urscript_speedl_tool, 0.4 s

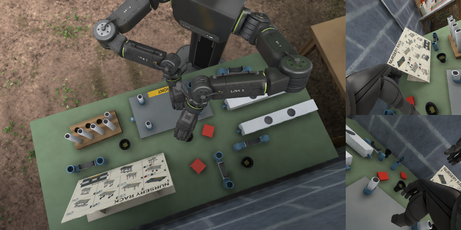R 31 1066 338, 1 100 -3, 28 -4 -96, 48, tips 13 9 104, 18 69 105, 3 70 105, -11 69 102, -23 71 92. L 35 922 195, 0 100 0, 46 0 89, 81, tips 13 10 103, 18 -89 104, 3 -90 105, -11 -90 102, -24 -88 86. Base. Camera 1215, 0 97 25, 100 0 0

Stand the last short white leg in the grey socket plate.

speedl(in_tool([-0.232, -0.058, -0.004, 0.01, 0.00, 0.56]), a=5) # right
rq_move(104) # right
set_thumb([0.000, 0.000, 0.000]) # right
set_index([0.000, 0.000, 0.000]) # right
set_middle([0.000, 0.000, 0.000]) # right
set_ring([0.000, 0.000, 0.000]) # right
set_little([0.000, 0.000, 0.000]) # right
speedl(in_tool([0.001, 0.000, 0.000, 0.00, 0.00, 0.00]), a=5) # left
rq_move(0) # left
set_thumb([0.000, 0.000, 0.000]) # left
set_index([0.000, 0.000, 0.000]) # left
set_middle([0.000, 0.000, 0.000]) # left
set_ring([0.000, 0.000, 0.000]) # left
set_little([0.000, 0.000, 0.000]) # left
set_base([0.000, 0.000, 0.000])
